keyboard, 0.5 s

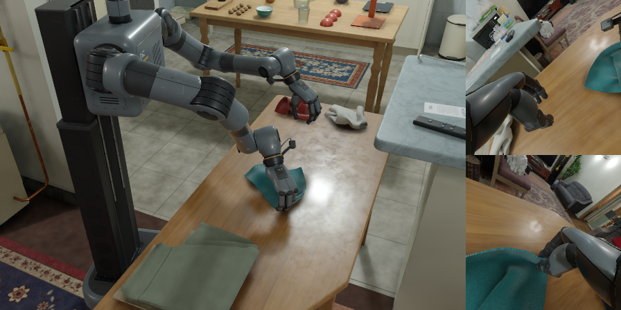R 155 917 1045, 0 100 -4, 40 -4 -92, 0, tips 17 38 124, 24 51 125, 6 49 125, -13 48 121. L 242 793 1380, 0 100 -1, -84 1 54, 35, tips 17 -21 123, 26 -73 124, 6 -73 124, -15 -73 121. Base. Camera 1657, -1 57 82, 100 1 0

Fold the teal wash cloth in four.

R> d1 r4 s1 i1 q14 L> a1 f10 s26 q9 j1 x24 thumb 1 -13 -2 index -1 7 -1 middle 0 3 0 ring 0 1 0
